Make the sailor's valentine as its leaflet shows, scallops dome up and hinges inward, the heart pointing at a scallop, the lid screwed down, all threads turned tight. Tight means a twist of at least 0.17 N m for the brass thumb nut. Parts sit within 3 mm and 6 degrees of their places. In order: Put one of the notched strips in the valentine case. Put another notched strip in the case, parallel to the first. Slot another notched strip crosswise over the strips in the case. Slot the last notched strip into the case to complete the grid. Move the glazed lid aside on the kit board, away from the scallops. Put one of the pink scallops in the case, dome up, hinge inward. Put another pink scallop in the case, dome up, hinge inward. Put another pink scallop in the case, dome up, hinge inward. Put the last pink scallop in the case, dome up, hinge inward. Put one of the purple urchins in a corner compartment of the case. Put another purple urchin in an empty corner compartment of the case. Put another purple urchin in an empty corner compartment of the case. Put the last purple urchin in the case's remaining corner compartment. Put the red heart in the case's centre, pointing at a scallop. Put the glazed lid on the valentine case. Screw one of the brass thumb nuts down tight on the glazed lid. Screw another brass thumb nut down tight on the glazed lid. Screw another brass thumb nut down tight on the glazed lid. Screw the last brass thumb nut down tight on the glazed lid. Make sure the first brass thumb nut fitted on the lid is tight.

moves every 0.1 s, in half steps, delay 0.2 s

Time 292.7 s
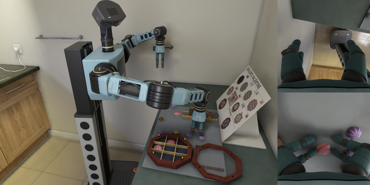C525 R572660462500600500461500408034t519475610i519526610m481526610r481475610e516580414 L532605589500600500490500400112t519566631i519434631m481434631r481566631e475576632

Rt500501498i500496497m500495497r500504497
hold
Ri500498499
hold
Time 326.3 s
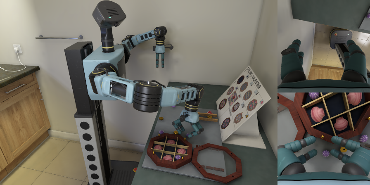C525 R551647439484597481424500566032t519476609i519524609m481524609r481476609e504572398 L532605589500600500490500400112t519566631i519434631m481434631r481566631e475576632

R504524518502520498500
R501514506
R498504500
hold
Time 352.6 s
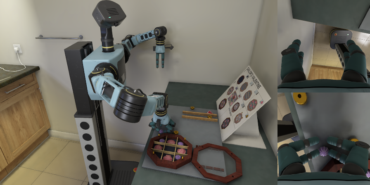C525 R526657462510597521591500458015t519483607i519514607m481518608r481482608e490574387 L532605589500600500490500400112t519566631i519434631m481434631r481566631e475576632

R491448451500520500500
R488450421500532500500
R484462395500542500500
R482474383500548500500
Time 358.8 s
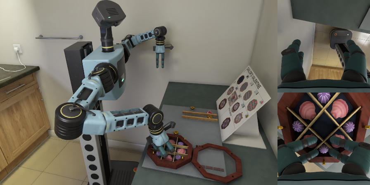C525 R521653418521597512549500413026t519479609i519521609m481521609r481479609e442582379 L532605589500600500490500400112t519566631i519434631m481434631r481566631e475576632

R498462500m500499500
R498452502
R498448500
R498460500
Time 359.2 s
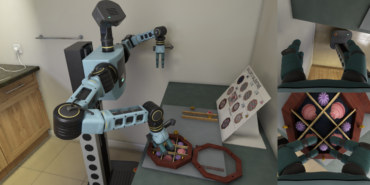C525 R521648418521597512549500413026t519479609i519521609m481522610r481479609e441582379 L532605589500600500491500400112t519566631i519434631m481434631r481566631e475576632

hold
hold
hold
L498498500
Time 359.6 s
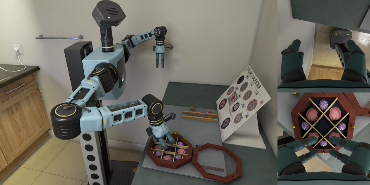C525 R521641418521597512549500413026t519479609i519521609m481522609r481479609e440582380 L532605589500600500490500400112t519566631i519434631m481434631r481566631e475576632

R496490500e500496500 L498490500e500490500
R496474500e500482500 L498472500e500474500
R498454500e500470500 L498454500e502462500
R498450500e500464500 L496450500e502458500
R498456500e502462500 L498456500e500460500
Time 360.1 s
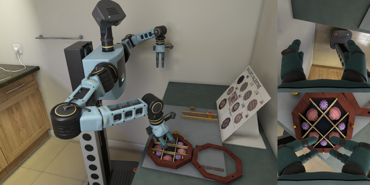C525 R521640418521597512549500413026t519479609i519521609m481522609r481479609e440581380 L532604589500600500491500400112t519566631i519434631m481434631r481566631e475575632

R498460500e502462500 L498462500e500462502
R498462500e502462500 L498462500e500462502
R498462500e500464500 L498462500e500462502
R498464500e502462500 L496464500e498462502
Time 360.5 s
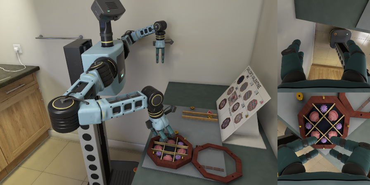C525 R521632418521597512549500413026t519479609i519521609m481522609r481479609e440575380 L532596589500600500491500400112t519566631i519434631m481434631r481566631e475567632

R498476500e500462502 L496476500e496466502
Le494478501
L498496500
hold
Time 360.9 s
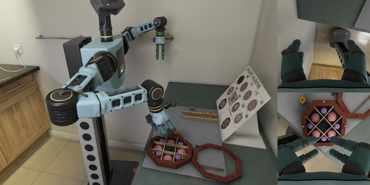C525 R521626418521597512549500413026t519479609i519521609m481522609r481479609e440568380 L532590589500600500491500400112t519566631i519434631m481434631r481566631e475561632

R498498500
hold
hold
B500501506
B500502520
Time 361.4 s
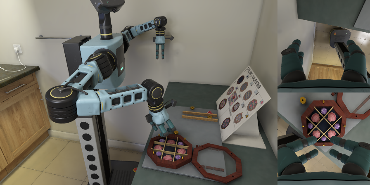C525 R521626418521597512549500413026t519479609i519521609m481522609r481479609e440567380 L532590589500600500490500400112t519566631i519434631m481434631r481566631e475560632

B500504536
B499505551
B499507562
B499508570
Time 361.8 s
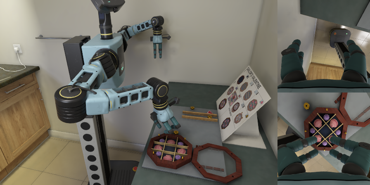C525 R527626424520597514555501416026t519479609i519521609m481522609r481479609e446567380 L526589595500600500497500400112t519566631i519434631m481434631r481566631e468560634

B499508574
B499508573
B499507568
B499506559
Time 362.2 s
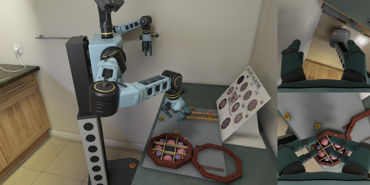C525 R541626446517597517571500429026t519479609i519521609m481522609r481479609e470567386 L507590614500600500517500402112t519566631i519434631m481434631r481566631e443560640

B499505547
B500504531
B500502515
hold
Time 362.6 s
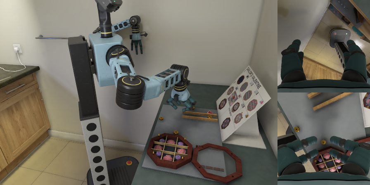C525 R549626465514597520581500441026t519479609i519521609m481522609r481479609e490567395 L489590625500600500533500406112t519566631i519434631m481434631r481566631e420560640

hold
hold
hold
hold
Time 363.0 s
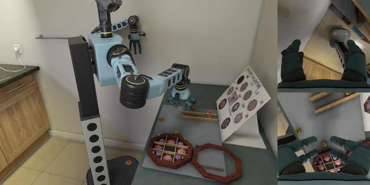C525 R550626466514597520582500442026t519479609i519521609m481522609r481479609e493567397 L487590625500600500534500406112t519566631i519434631m481434631r481566631e417560640

R519492508500528500500t500496501i500504501m500504501r500496501
R542486516500560500500t500495502i500505502m500505502r500495502
R565484524500592500500m500504501r500496501
R575488529498610498500i500503501
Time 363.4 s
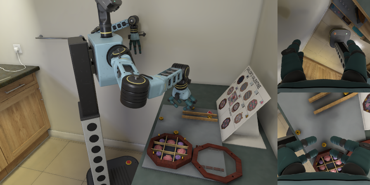C525 R552625467515597519577500436030t519477610i519523609m481523610r481477610e494566397 L487590625500600500534500406112t519566631i519434631m481434631r481566631e417560640

R579494530498620498500t500499500
R577496530498626498500r500499500
R573500531500626498500e607466570
R569502531500626496500e602466580
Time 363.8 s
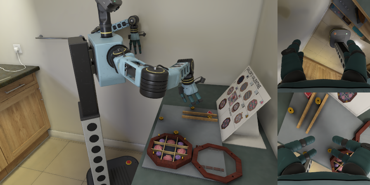C525 R565624472522597505523500403036t519474611i519526611m481526611r481474611e510561403 L487590625500600500534500406112t519566631i519434631m481434631r481566631e417560640

R565504532500626496500e593468585
R563508532498626498500
R560512534498626498500
R556516539498624498500
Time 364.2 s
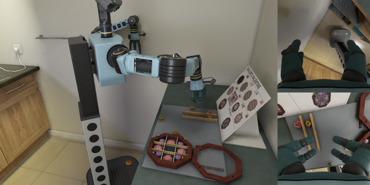C525 R577624477520597488449500414037t519473611i519526611m481526611r481474611e528556416 L487590625500600500534500406112t519566631i519434631m481434631r481566631e416560640

R552524541500624496500
R553532545500624496500
R551548549500626498500
R549562551500622498500
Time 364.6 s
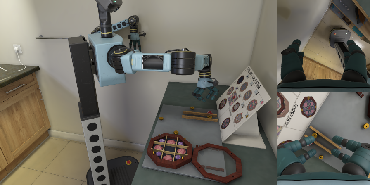C525 R587628484506597477404499472037t519473611i519526611m481526611r481474611e540555433 L487590626500600500534500406112t519566631i519434631m481434631r481566631e416560640

R543580546500604498500
R534592537500582498500
R520588522500550496500
R509572509502526496500
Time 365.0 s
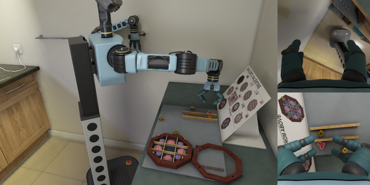C525 R595639493489597477408499539037t519473611i519526611m481526611r481474611e547563452 L487590626500600500534500406112t519566631i519434631m481434631r481566631e416560640

R502544500502510496500
hold
hold
hold
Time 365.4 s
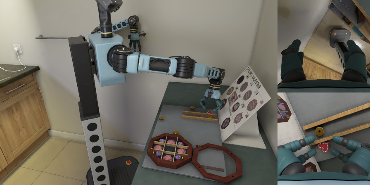C525 R596650495486597480417500555037t519473611i519526611m481526611r481474611e547571462 L487590626500600500534500406112t519566631i519434631m481434631r481566631e416560640

hold
hold
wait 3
R498512496
R500526496
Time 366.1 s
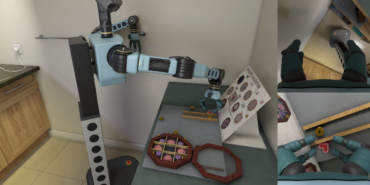C525 R597651495487597480416500555037t519473611i519526611m481526611r481474611e547571461 L487590626500600500534500406112t519566631i519434631m481434631r481566631e416560640

R500532496
R498526498
R498518498
R498512498
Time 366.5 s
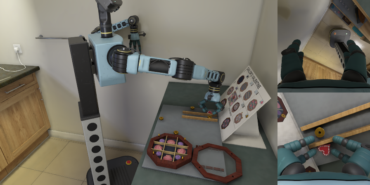C525 R597655495486597480416500555037t519473611i519526611m481526611r481474611e547573463 L487590626500600500534500406112t519566631i519434631m481434631r481566631e416560640

hold
hold
hold
R498502498t500504498i500496498m500496498r500505499
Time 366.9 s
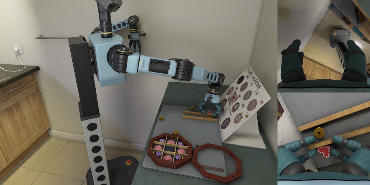C525 R597657495487597480416500555037t519473611i519526611m481526611r481474610e546575464 L487590626500600500534500406112t519566631i519434631m481434631r481566631e416560640

Rt500510499i500489499m500490499r500511499
R498502498t500510499i500489499m500490499
Rt500502498i500496498m500497498r500502498
Rt500500498i500499498m500497497r500503497
Ri500500498m500497497
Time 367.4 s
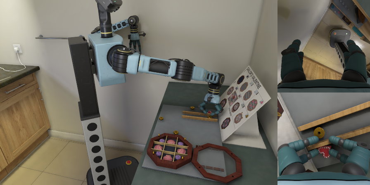C525 R597657495487597480416500555018t519483609i519517609m481520610r481480610e546575464 L487590626500600500534500406112t519566631i519434631m481434631r481566631e416560640

Rt500503500i500497499m500494498r500506498
Rt500503500i500497499r500506498
hold
hold
hold
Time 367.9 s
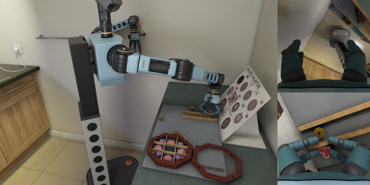C525 R597657495487597480416500555016t519484608i519516607m481520609r481480609e546575464 L487590626500600500534500406112t519566631i519434631m481434631r481566631e416560640

hold
R498494496
R498486496
R498478498
R496472496
R486466485500502500500e503472474
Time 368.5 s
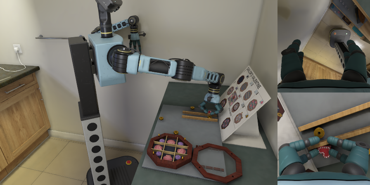C525 R597656495487597480416500555014t519484608i519515607m481520610r481480610e546574463 L487590626500600500534500406112t519566631i519434631m481434631r481566631e416560640

R471460469500504500500
R446462441500510500500
R422466421500514502500
R406474405500518502500
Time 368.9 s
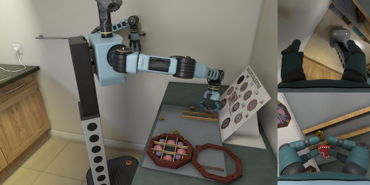C525 R594650492487597480417501556014t519484608i519515607m481520610r481480610e547570458 L487590626500600500534500406112t519566631i519434631m481434631r481566631e416560640

R402480399500518502500
R399486397500518504500
R399490397500518504500
R397494398500518504500
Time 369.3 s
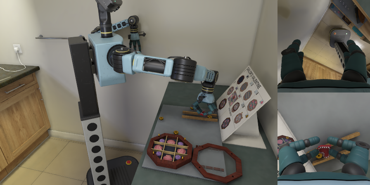C525 R579646476486597481423501564014t519484608i519515607m481520610r481480610e541564436 L487590625500600500534500406112t519566631i519434631m481434631r481566631e416560640

R397496398500520502500
R397498398500520502500
R399498397500520502500
R400500399498518504500
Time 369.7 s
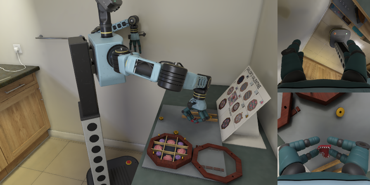C525 R563645458484597484430501572014t519484608i519515607m481520610r481480610e527563415 L487590625500600500534500406112t519566631i519434631m481434631r481566631e416560640

R400502399498518504500
R400504399498518502500e363510451
R400504399500518502500e354512462
R404508405500518502500
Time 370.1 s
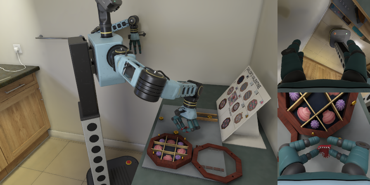C525 R546645441481597486438500579014t519484608i519515607m481520610r481480610e507563401 L487590625500600500534500406112t519566631i519434631m481434631r481566631e416560640

R411512412498516502500
R429516429498514502500
R448518447498510500500
R471514469
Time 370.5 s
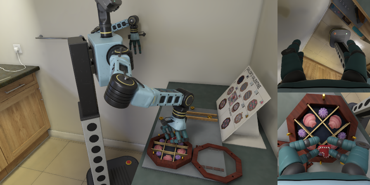C525 R530647424480597488447500585014t519484608i519515607m481520610r481480610e483565396 L487589625500600500534500406112t519566631i519434631m481434631r481566631e417560640

R486508485
hold
hold
hold
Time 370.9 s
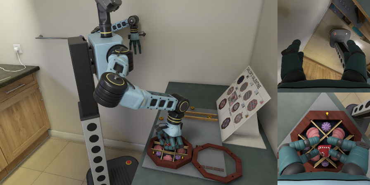C525 R526649419479597488450500586014t519484608i519515607m481520610r481480610e474564396 L487590625500600500534500406112t519566631i519434631m481434631r481566631e417560640

hold
hold
R498500502
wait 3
R500508500500498500500
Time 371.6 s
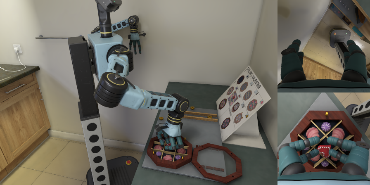C525 R526649419479597488450500586014t519484608i519515607m481520610r481480610e474563396 L487590625500600500534500406112t519566631i519434631m481434631r481566631e417560640

R502516500
R502520500
R500516502
R498510500
R498508500
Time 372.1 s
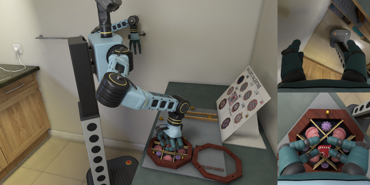C525 R526651419479597488449500586014t519484608i519515607m481520610r481480610e476564395 L487590625500600500534500406112t519566631i519434631m481434631r481566631e417560640

hold
hold
hold
hold
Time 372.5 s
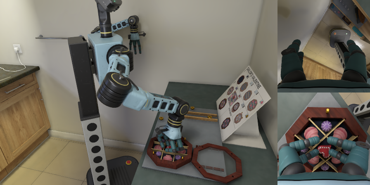C525 R526653419479597488449500586014t519484608i519515607m481520610r481480610e477564395 L487590625500600500534500406112t519566631i519434631m481434631r481566631e417560640

Rt500498500i500502501m500496498r500504498
Rt500495501i500506502m500500499r500500499
Rt500493501i500508502m500503499r500497499
hold
Rm500503500r500497500
hold
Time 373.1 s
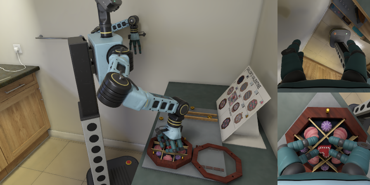C525 R526653419479597488449500586023t519480609i519519608m481520609r481480609e477564395 L487590625500600500534500406112t519566631i519434631m481434631r481566631e417560640

hold
R500492500r500498500
R500484500502500496500e480506502
R498470500503500494500
R498458498507500489500r500500501
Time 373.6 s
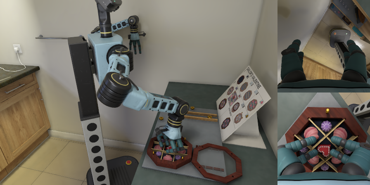C525 R526653419479597488449500586029t519477609i519523609m481523609r481478609e477563395 L487590625500600500534500406112t519566631i519434631m481434631r481566631e417560640

R496442498509500487500r500501500
R496436498509500485500
R496450500507500489500
R498474500503500494500
